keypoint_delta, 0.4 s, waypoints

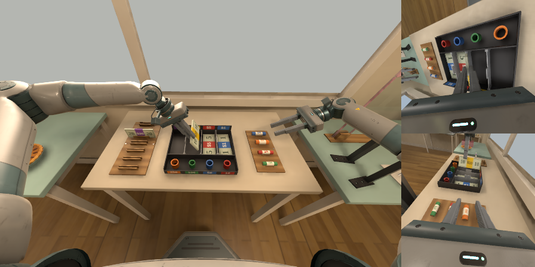R 365 464 464, -87 50 1, 1 0 100, 44. L -44 465 420, 50 87 -1, -87 50 2, 7. Base. Head 0 47. Camera 585, 0 73 68, 100 0 0

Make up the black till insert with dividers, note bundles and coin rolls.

R500500500 L502535499505496502493503502 B500500500
